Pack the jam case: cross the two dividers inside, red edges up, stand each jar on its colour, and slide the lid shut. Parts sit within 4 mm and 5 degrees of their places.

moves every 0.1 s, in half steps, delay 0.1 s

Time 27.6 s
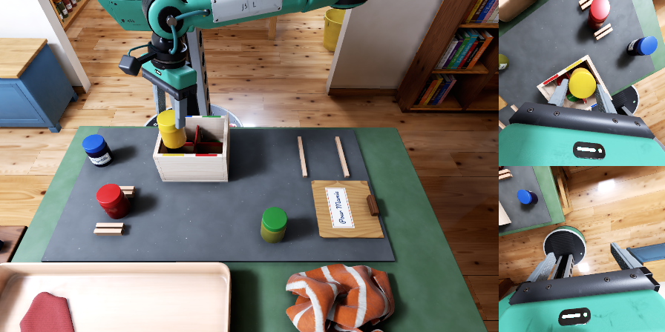C552 R348570413500600501400500502110e274548458 L457612367487598485423500564053e549557416

L502556503
L501558502
L501562502e497522495
L501558502e494522494
L502546503
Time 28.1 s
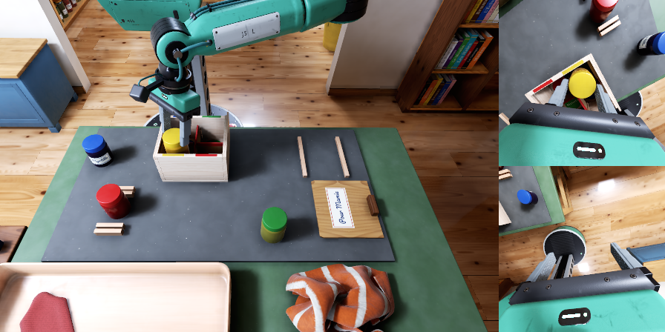C552 R348570413500600501400500502110e274548458 L457627367487598485423500564053e549564415

L502534503
L501524502
L501516502
L499508503
hold
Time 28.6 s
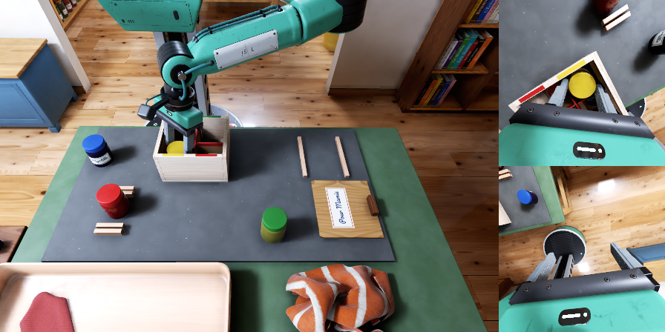C552 R348570413500600501400500502110e274548458 L457637367487598485423500564053e548569414

hold
L501500502
L501498502
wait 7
L501496502500500500510
L501498502500500500509
hold
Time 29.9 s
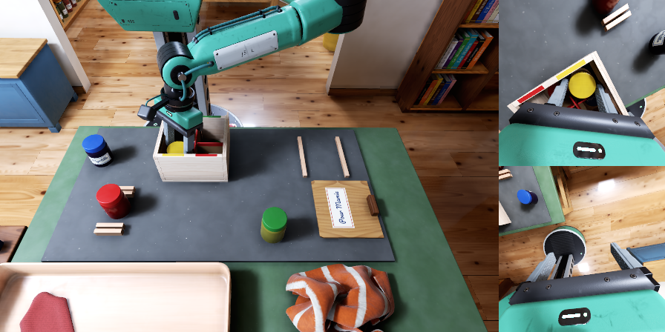C552 R348570413500600501400500502110e274548458 L457637367487598485423500564055e548569414

L505488504
L508470507
L512444514
L514422517500504500500
L485424518500516500500
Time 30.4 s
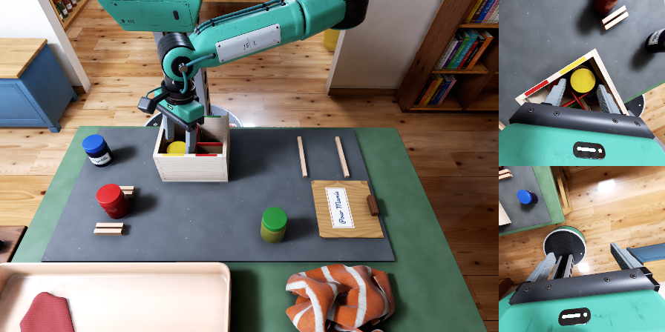C552 R348571413500600501400500502110e274548458 L459631368487598485423500564062e550566416

L434448514500532500518e456474470
L396472510499544498500e426482450
R498500501 L382486506499548498500e411494444
L383494508500548500500e406504447
L385498507501548502500e406504454
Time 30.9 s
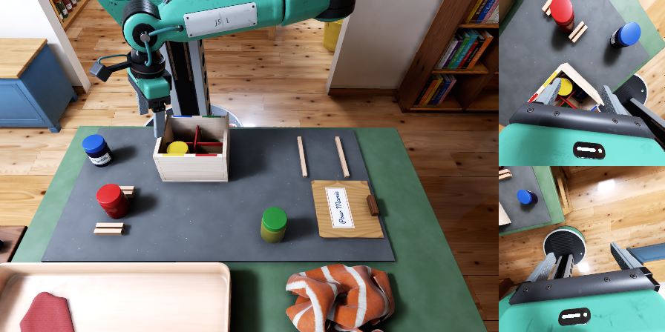C552 R348571413500600501400500502110e274548458 L441619371484598489446500584080e538561408

L385506507499550503500
L388514505498548501500
L401528507498546501500
L421546505498542501500
L450552505500532500500e449534487
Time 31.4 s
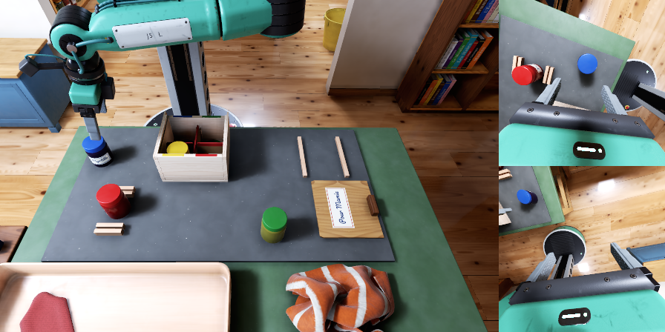C552 R348571413500600501400500502110e274549458 L411622372481598498488500599080e512564398

L479544503501520502500e474526494
L497526502499510503500
L501512502
L501498502
hold
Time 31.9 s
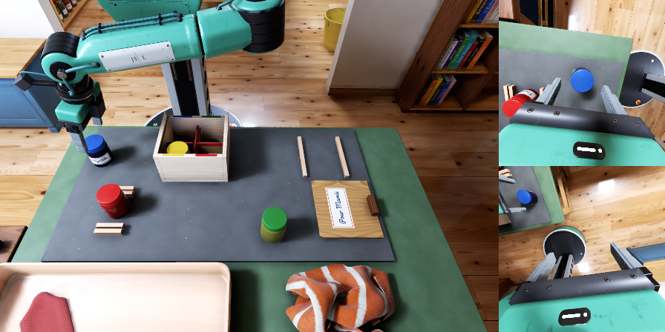C552 R348570413500600501400500502110e274548458 L404631373480598501505500600080e505570396

hold
hold
hold
L503502501
L501516502
L501532502
